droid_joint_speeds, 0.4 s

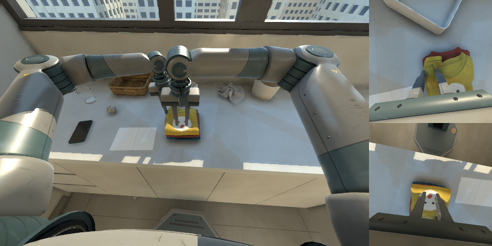R joints 98 10 -88 108 94 -92 94, 499 58 127, 7 0 -100, -8 100 -1, 31. L joints 95 34 -96 97 97 -80 -113, 633 141 66, 0 -12 -99, 9 -99 12, 32. Torso joints 671. Base. Head 6 47. Camera 135 9 525, 67 7 -74, 10 -99 0

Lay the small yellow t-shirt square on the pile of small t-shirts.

[0.01, 0.00, 0.01, 0.00, 0.01, -0.01, 0.00, 0.76, 0.02, 0.00, -0.02, 0.00, 0.02, 0.01, 0.00, 0.78, -0.006, 0.000, 0.000, 0.000, 0.00, 0.00]
